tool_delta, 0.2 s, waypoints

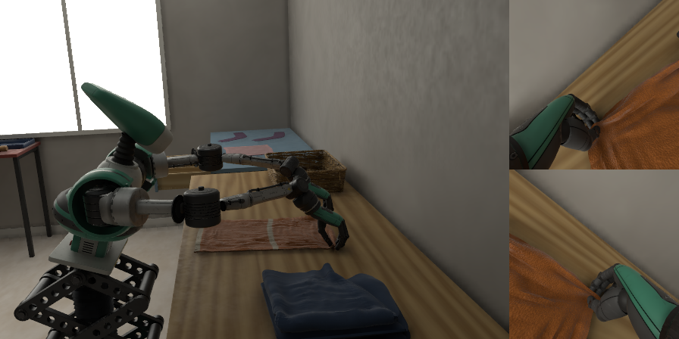R 219 599 1407, 4 100 -1, 100 -4 0, 4, tips 16 43 121, 21 61 125, 4 62 125, -13 58 122, -27 59 109. L 214 597 1647, 1 100 0, -100 1 0, 1, tips 15 -44 121, 20 -60 125, 4 -60 124, -12 -57 122, -27 -59 109. Base. Camera 1393, -1 24 97, 100 4 0

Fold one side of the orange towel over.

R499501507501500500496t503523489i499484494m501490497r500499500l500499500 L500500507499499500499t504477488i500517493m500508497r500502500l500501500 B500500500
